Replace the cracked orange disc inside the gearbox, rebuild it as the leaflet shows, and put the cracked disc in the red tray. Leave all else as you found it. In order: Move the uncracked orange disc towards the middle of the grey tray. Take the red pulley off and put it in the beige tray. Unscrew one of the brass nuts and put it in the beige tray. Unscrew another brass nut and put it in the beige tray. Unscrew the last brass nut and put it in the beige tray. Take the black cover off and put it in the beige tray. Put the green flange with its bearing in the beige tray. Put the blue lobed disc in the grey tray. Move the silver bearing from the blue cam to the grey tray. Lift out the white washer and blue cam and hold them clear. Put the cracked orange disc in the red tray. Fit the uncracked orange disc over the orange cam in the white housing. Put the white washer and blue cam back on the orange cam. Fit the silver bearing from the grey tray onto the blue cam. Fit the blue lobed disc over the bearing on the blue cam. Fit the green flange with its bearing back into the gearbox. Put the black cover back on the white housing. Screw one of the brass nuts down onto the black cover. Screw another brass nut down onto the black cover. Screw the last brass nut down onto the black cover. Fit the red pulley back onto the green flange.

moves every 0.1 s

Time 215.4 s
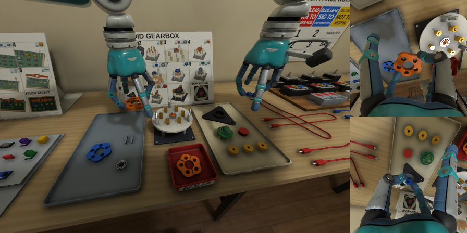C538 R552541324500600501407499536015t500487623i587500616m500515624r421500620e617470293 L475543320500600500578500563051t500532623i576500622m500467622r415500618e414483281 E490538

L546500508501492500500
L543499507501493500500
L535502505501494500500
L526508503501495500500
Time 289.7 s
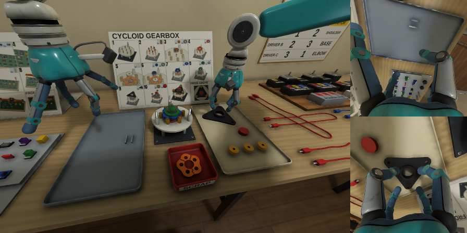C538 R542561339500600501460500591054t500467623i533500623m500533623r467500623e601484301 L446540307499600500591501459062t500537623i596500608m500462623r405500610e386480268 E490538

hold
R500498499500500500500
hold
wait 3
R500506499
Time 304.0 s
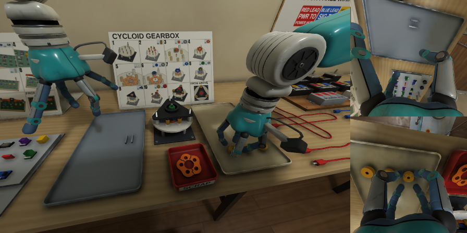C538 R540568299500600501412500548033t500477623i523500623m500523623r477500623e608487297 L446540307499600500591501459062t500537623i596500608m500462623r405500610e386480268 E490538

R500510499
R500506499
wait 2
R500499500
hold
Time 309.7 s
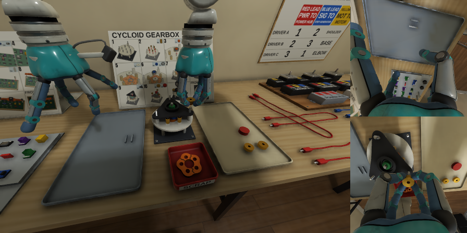C538 R510543318500600500573500431019t500483623i517500623m500515623r484500623e580470309 L446540307499600500591501459062t500537623i596500608m500462623r405500610e386480268 E490538

R500501500500483500500i481499489r519499489
R500501500500483500500i481499489r519499489
R500501499500483500500i481499489r519499489
R500501499500483500500i481499489r519499489e498497500
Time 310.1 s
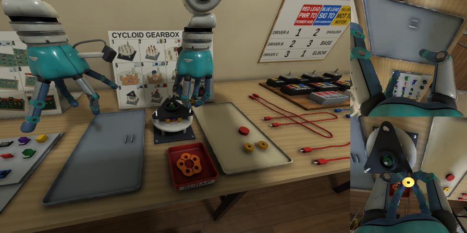C538 R510545318500600500589500455019t500483623i517500623m500515623r484500623e580471309 L446540307499600500591501459062t500537623i596500608m500462623r405500610e386480268 E490538

R500502499501483500500i481499490r519499490
R500502499501487500500i481499490r519499490
R501503499500492500500i481499489r519499489
R501502500500496500500i481498489r519499489
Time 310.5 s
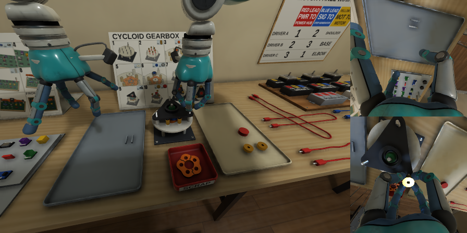C538 R510547318500600501597500474019t500483623i517500623m500515623r484500623e580471309 L446541307499600500591501459062t500537623i596500608m500462623r405500610e386481268 E490538

R500502499i481498489r519498489
R500501499i481498490r519498490
Ri481498490r519498490
Ri481498490r519498490
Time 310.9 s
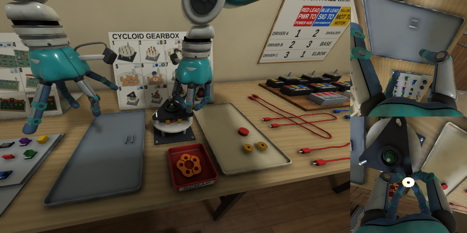C538 R510548318500600501597500475019t500483623i517500623m500515623r484500623e579472309 L446541307499600500591501459062t500537623i596500608m500462623r405500610e386481268 E490538

Ri481498489r519498489
Ri481498490r519498489
Ri481498490r519498489
R500499499i481498490r519498489
R500502499i481498489r519498489
R500505499i481498489r519498489
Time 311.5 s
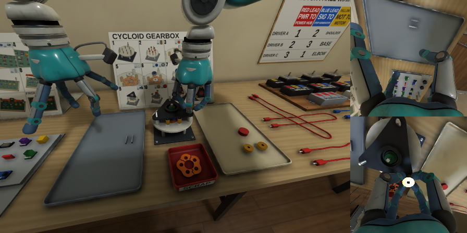C538 R510549318500600501597500475019t500483623i517500623m500515623r484500623e579472309 L446541307499600500591501459062t500537623i596500608m500462623r405500610e386481268 E490538

R500504499i481498490r519498490
R500502500i481498490r519498490
R500501500i481498490r519498490
Ri481498490r519498489
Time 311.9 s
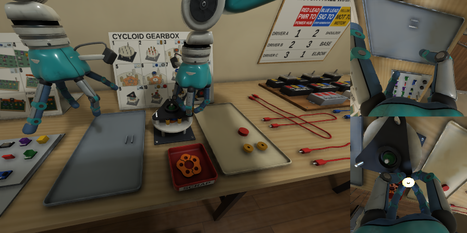C538 R510551318500600501597500475019t500483622i517500623m500515623r484500623e579473309 L446541307499600500591501459062t500537623i596500608m500462623r405500610e386481268 E490538

Ri481498490r519498489
Ri481498490r519498489
R500500500500504500500i481498490r519498489
R500500500500523501500i481498490r519498490
R500500500500543501500i481498490r519498490
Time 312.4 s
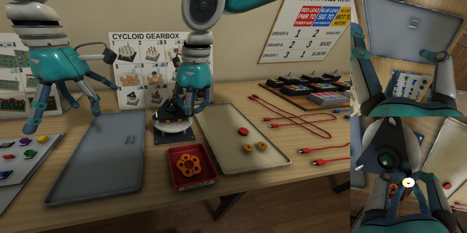C538 R510551318500600501592500461019t500483622i517500623m500515623r484500623e579474309 L446541307499600500591501459062t500537623i596500608m500462623r405500610e386481268 E490538

R500500500500553500500i481498490r519498490
R500500500500555500500i481498490r519498489
R501500500500555500500i481498490r519498489e500502500
R501500500500555500500i481498490r519498489
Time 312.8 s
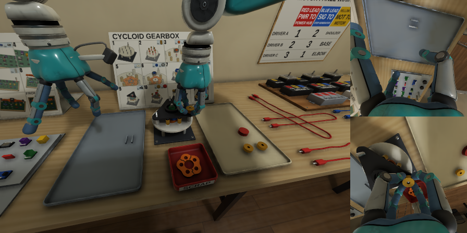C538 R510551318500600501546501411019t500483622i517500623m500515623r484500623e580475309 L446541307499600500591501459062t500537623i596500608m500462623r405500610e386481268 E490538

R501500500500556500500i481498490r519498489
R502500500500556500500i481498490r519498489
R502500500500556500500i481498490r519498489
R502500500500556500500i481498490r519498489e500502500
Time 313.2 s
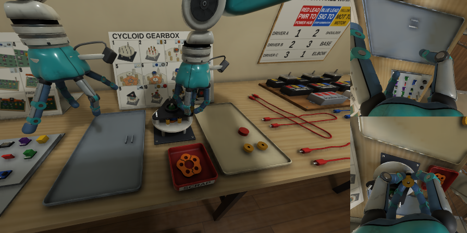C538 R510550318500600501455500411019t500483622i516500623m500515623r484500623e581477308 L446540307499600500591501459062t500537623i596500608m500462623r405500610e386481268 E490538

R502500499500555500500i481498490r519498489
R502500499499555500500i481498490r519498489
R502500499499556500500i481498490r519498489
R502500499500555500500i481498490r519498489
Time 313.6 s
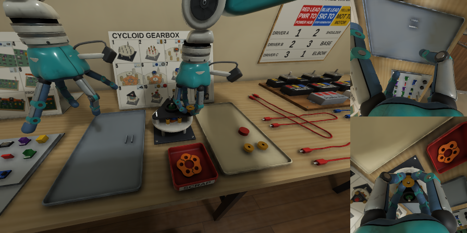C538 R510550318499600501404500473019t500483622i516500623m500515623r484500623e581478308 L446540307499600500591501459062t500537623i596500608m500462623r405500610e386480268 E490538

R502500498500555500500i481498490r519498489
R502500498499555500500i481498490r519498489
R502500498499555500500i481498490r519498489e501504499
R501500498500555500500i481498490r519498489
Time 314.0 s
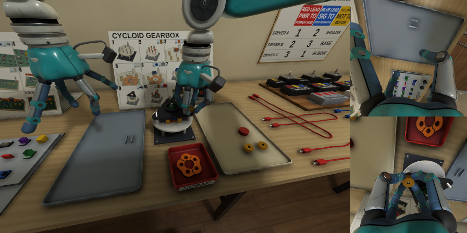C538 R510550318499600501415499552019t500483622i517500623m500515623r484500622e581481308 L446540307499600500591501459062t500537623i596500608m500462623r405500610e386480268 E490538

R501500498500556500500i481498490r519498490
R501500497499556500500i481498490r519498490
R501500497499555500500i481498490r519498490
R500500498500555500500i481498490r519498490e500505499
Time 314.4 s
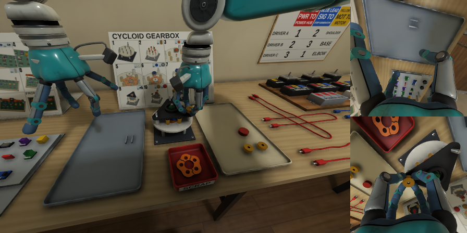C538 R510551318500600501471499596019t500483622i517500623m500515623r484500623e582484307 L446541307499600500591501459062t500537623i596500608m500462623r405500610e386481268 E490538

R500500498500555500500i481498490r519498490
R500500498500554501500i481498490r519498489
R500500498500555501500i481498490r519498489
R499499498500555500500i481498490r519498489
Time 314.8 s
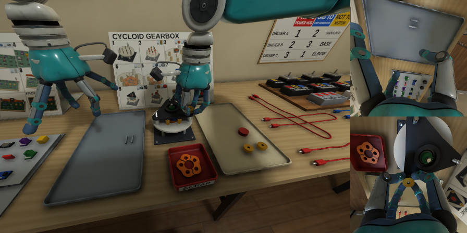C538 R510551318500600501560500580019t500483622i517500623m500515623r484500622e582487306 L446541307499600500591501459062t500537623i596500608m500462623r405500610e386481268 E490538

R499499499500555500500i481498490r519498490e499507499
R499500499500551501500i481498490r519498490
R499499499500531501500i481498490r519498490
R499499499500511500500i481498490r519498490
